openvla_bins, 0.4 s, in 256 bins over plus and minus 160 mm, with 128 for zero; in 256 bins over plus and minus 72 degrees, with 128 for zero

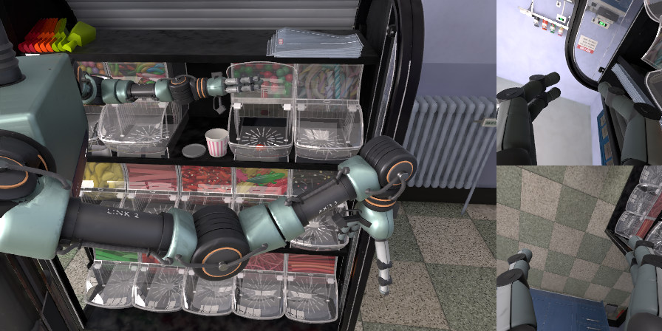R 238 189 718, 1 83 55, -26 -53 81, 126, tips 0 -75 146, 12 74 147, -12 74 147. L 25 -247 1042, 98 -5 -18, 16 -28 95, 51, tips 0 35 145, 12 -34 147, -12 -34 147. Camera 767, -2 -83 -55

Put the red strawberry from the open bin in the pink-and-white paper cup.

128 128 128 128 128 128 255 128 128 128 128 128 128 128 128 128 120 131 154 72 118 111 105 128 128 128 128 128 128 128 128 128
